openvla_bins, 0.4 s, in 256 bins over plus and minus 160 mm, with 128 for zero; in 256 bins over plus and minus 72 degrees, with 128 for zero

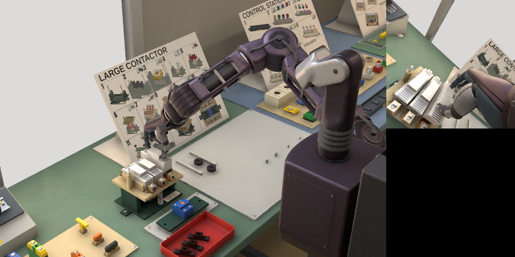R -96 58 1533, 0 86 51, -74 -34 58, 25, tips 12 14 104, 13 65 105, 6 38 53, -9 35 47, -18 35 42. Base. Camera 979, -1 -85 -52

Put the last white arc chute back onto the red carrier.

128 134 132 128 128 128 30 128 128 128 128 128 128 128 128 128 128 128 128 128 128 128 128 128 128
